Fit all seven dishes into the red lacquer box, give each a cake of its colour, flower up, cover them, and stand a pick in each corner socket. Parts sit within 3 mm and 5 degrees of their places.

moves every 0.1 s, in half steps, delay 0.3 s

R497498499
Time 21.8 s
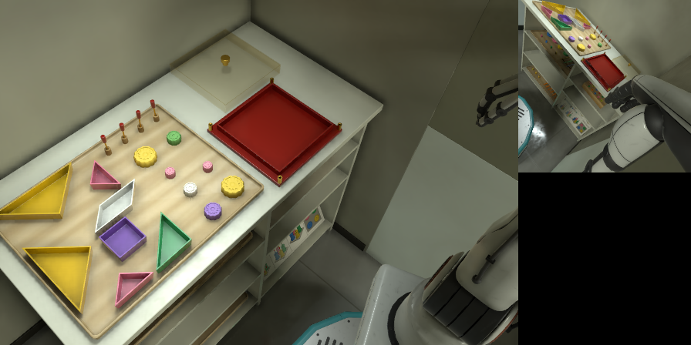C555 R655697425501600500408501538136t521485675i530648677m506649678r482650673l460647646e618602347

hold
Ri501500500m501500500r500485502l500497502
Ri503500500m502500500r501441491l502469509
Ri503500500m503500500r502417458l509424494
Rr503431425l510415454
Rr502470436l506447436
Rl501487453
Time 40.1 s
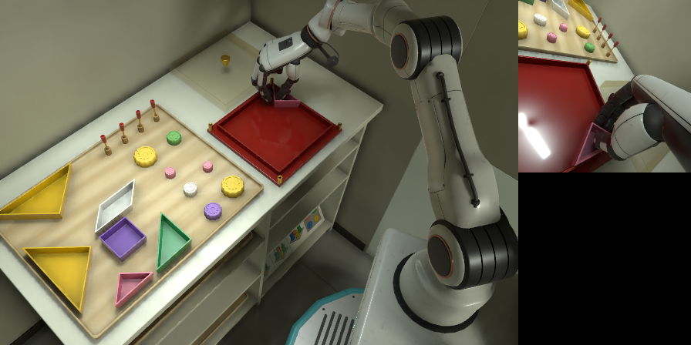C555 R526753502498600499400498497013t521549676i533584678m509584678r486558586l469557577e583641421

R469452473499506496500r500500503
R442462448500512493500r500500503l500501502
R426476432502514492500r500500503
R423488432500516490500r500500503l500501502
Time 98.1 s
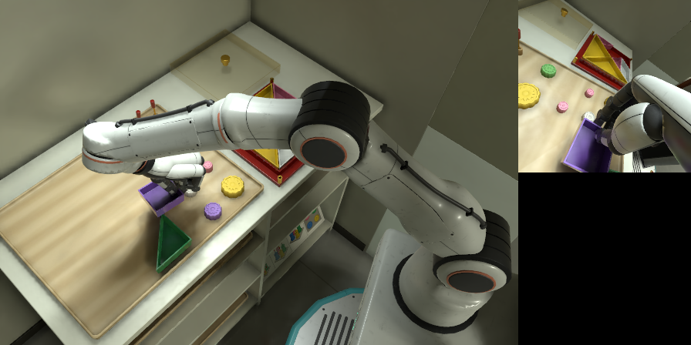C555 R470740416497600500580503560000t521557676i534575678m509576677r485560580l469559572e537627366

R581498571500520500500
R581498571502518499500
R582498572502518499500
R582498572502518499500
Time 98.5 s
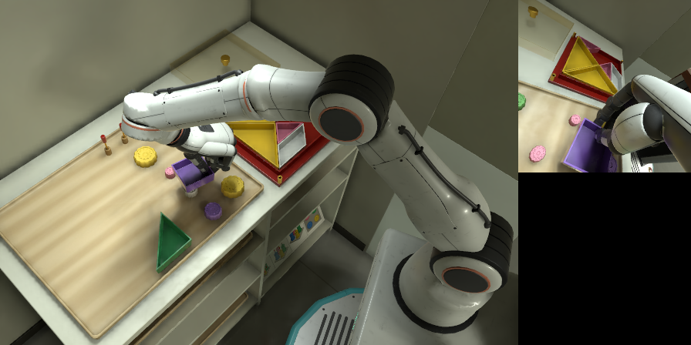C555 R487740432497600499587503548000t521557676i534575678m509576677r485560579l469559572e545623374

R581498571502518499500
R580498569501518497500
R581498571501518497500
R581498571502518499500
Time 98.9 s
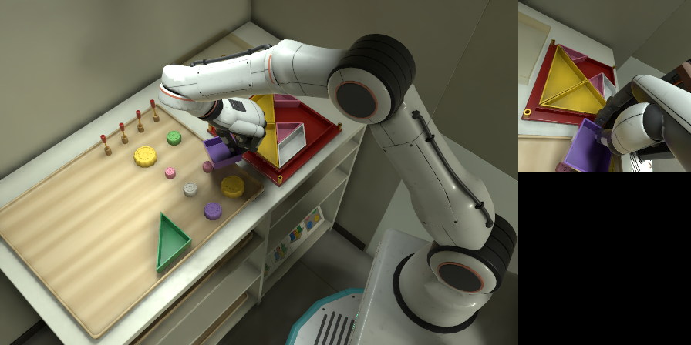C555 R502740446497600500593503538000t521557676i534575678m509576677r485560579l469559572e550621380

R581498571502518499500
R581498571502518499500
R578500570502516499500
R577502568500516500500
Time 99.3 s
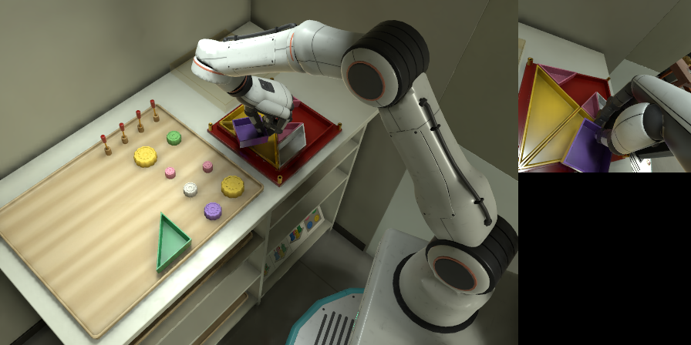C555 R522740463497600500597503523000t521557676i534575678m509576677r485560579l469559572e557622390

R571506563503516501500
R555512547502512499500
R535516529502508499500
R516510513
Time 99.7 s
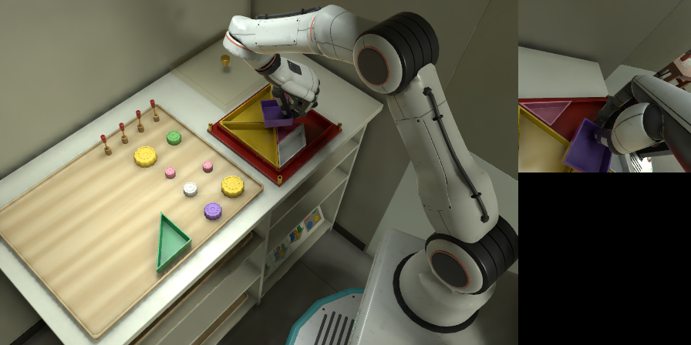C555 R539740479497600500599503510000t521557676i534575678m509576677r485560579l469559572e563625399

hold
R501496497
hold
Rt504529488i496484493r500501500
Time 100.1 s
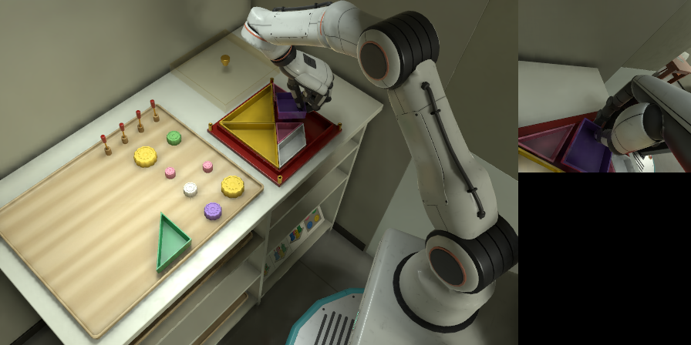C555 R545743485498600500600502505000t521557676i534575678m509576677r485560579l469559572e564628403

hold
hold
R501498494
hold
